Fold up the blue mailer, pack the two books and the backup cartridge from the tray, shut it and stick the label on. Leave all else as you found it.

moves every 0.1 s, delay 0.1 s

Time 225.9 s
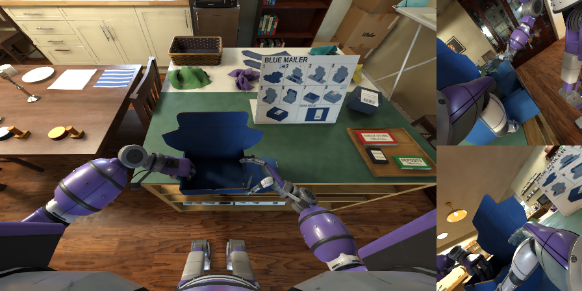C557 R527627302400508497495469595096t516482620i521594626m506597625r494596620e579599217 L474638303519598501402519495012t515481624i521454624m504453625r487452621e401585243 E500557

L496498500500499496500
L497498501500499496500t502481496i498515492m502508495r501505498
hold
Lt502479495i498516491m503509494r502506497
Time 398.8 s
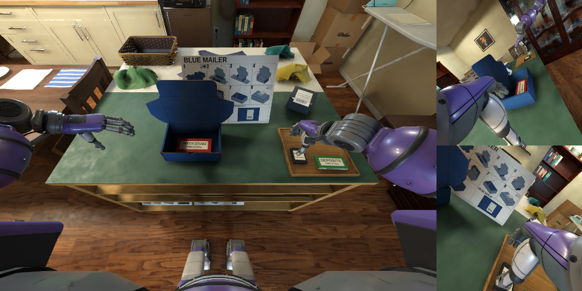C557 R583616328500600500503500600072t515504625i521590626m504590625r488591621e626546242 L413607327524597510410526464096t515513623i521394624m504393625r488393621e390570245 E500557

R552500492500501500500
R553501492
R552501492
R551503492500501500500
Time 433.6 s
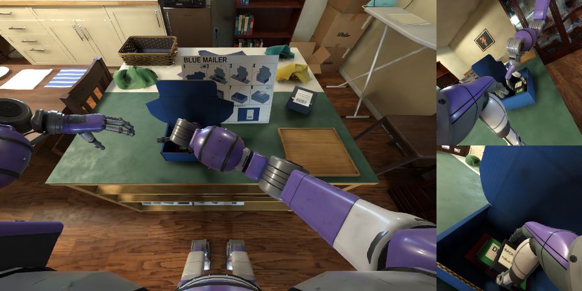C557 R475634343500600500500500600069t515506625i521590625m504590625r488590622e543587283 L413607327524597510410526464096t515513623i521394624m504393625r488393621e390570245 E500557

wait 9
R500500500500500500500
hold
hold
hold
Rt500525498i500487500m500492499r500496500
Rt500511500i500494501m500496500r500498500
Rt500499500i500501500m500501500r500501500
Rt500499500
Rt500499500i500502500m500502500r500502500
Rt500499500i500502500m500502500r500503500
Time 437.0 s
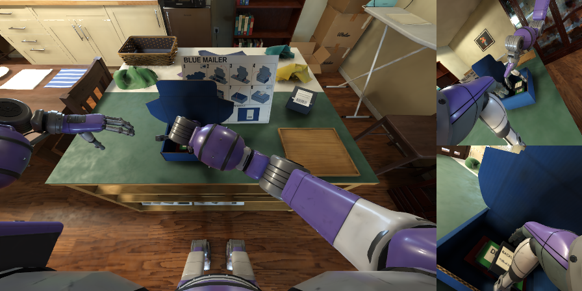C557 R475625343499600501500499600088t515495625i521598626m504599625r488599622e543586284 L413607327524597510410526464096t515513623i521394624m504393625r488393621e390570245 E500557

R500472500
R500487500
hold
R500500500
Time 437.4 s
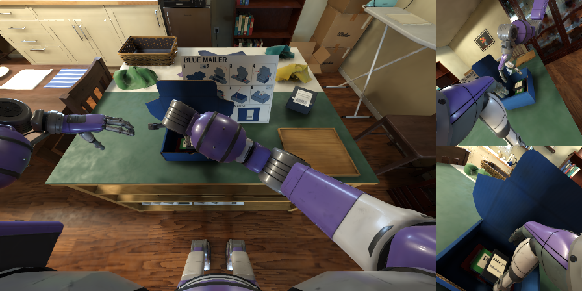C557 R475617343500600500500500600088t515495625i521598626m504599625r488599622e543584286 L413607327524597510410526464096t515513623i521394624m504393625r488393621e390570245 E500557

hold
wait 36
R519493498504502507500t500502500i500498500m500497500r500497500e526507495 L501497505497494496500t500492502i500508502m500503500r500503500
R538487496507504513500t500508500i500492500m500491500r500492500e550513487 L501495510493489491500t500486502i500514502m500509500r500509500
R548484495508505515500t500511500i500489500m500488500r500488500e559514480 L502494511491486489500t500483501i500516501m500512500r500513500
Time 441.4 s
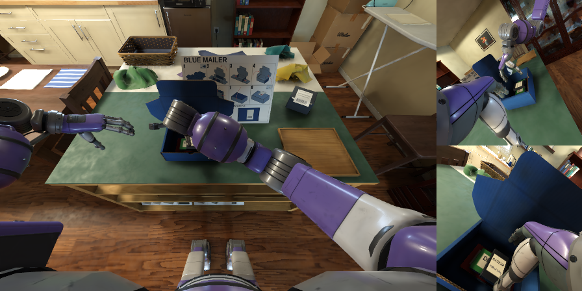C557 R482615342491599505503495600083t515498625i521595626m504595625r488596622e553587284 L414606329529595507415529456092t515506624i521401625m504397625r488396621e391571247 E500557

R547484495508504515500t500510499i500489499m500488500r500488500e556512476 L502493511491486490500t500488500i500512500m500512500r500512500
R545485496507504516500t500510500i500489500m500488500r500488500e554508474 L501494511492486490500t500490500i500511500m500512500r500513500
R543485498506504517500t500511500i500488500m500488500r500488500e551503473 L501494512492486489500t500488500i500512500m500512500r500513500
R540484502504504517500t500511500i500488500m500489500r500489500 L501494512492486489500t500487500i500512500m500512500r500512500
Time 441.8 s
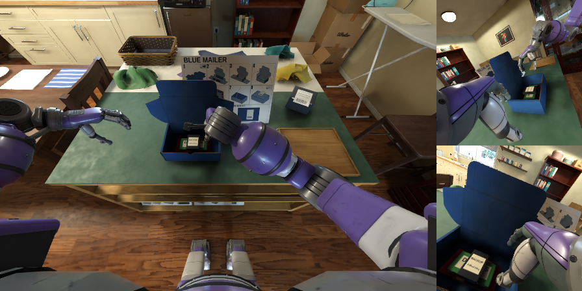C557 R498609341472595515510487599058t515509624i521582625m504582625r488582622e575590273 L415603333541591503429534438065t515493625i521415625m504411625r488411621e392572248 E500557

R536485506503503517500t500510500i500495500m500495500r500495500 L501494511492486490500t500489500i500510500m500512500r500512500
R531487508501503518500t500498500m501500500r500496500 L501494511491486490500t500497500i500505500m500511500r499510500
R529487510500502518500t500505499i500496499m500498499 L501494511491486489500t500498500i500503500m500505500r499505500
R528487511500502518500t500501500i500498500m500498500 L502495510492486489500t500498500m500504500r500503500
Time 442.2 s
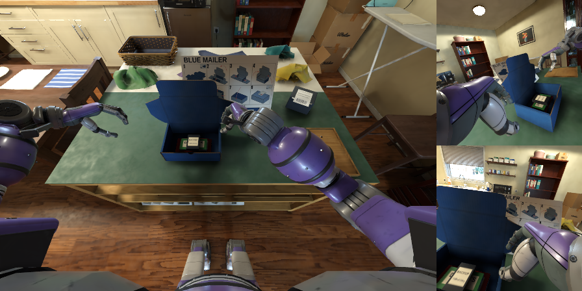C557 R512602343450584520518488598043t515517625i521575625m504575625r488574622e590588264 L416600337554584501448534421041t515482625i521426625m504425626r487425621e392573249 E500557

R528488512499502518500t500505500i500498500m500499500 L502495510492486490500t500495499i500504499m500501499
R527488511499502518500t501512498i500494499m500497500e524487487 L502495510492486490500t500499500i500501500m500502500
R526488511500502517500t500502500i500499500m500499500e522487488 L501494510492486490500t500496500i500502500m500502500
R524488512500502517500t500499500i500501500 L501495510492486490500t500501500i500499500m500501500
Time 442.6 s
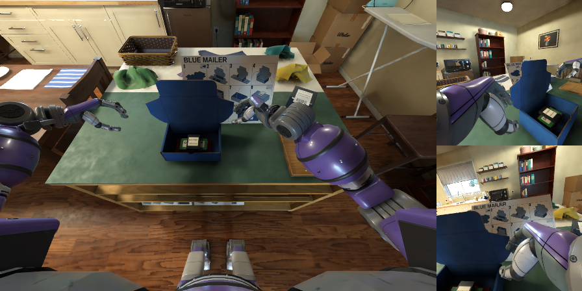C557 R522596348430569521523494597030t516525624i521569625m504572625r488573622e600583258 L417598342566575503471530409036t515479624i521429625m504427625r488427621e393574248 E500557

R521489515499502517500 L501495511492486489500i500499500
R506491523500502513500 L502494510492487489500t500501500
R491494530500501509500 L502495510491486490500
R488497521500500505500 L501495510491486490500
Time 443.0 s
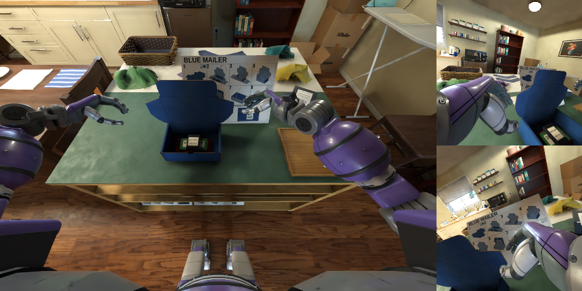C557 R527592356418552523526499597035t515522624i521572625m504572625r488573622e600582261 L418595347576565509494520402036t515479624i521428625m504428625r488427621e393575247 E500557

L501495510492486490500
R500500500 L503494510492486489500
L507494513492487490500
L516496523494490492500
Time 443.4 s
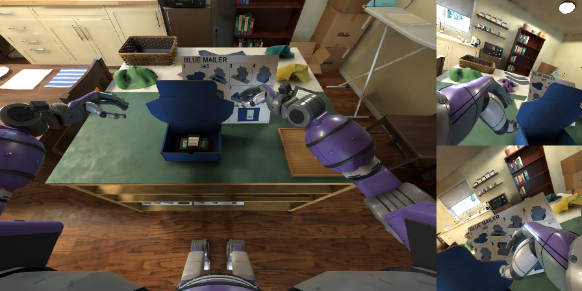C557 R525591360416550522526500597035t515522624i521572625m504572625r488573622e598582263 L419592351582554517516507402035t515479624i521428625m504428625r488427621e392574246 E500557

L523498530496493495500
L518499521498496497500
hold
hold
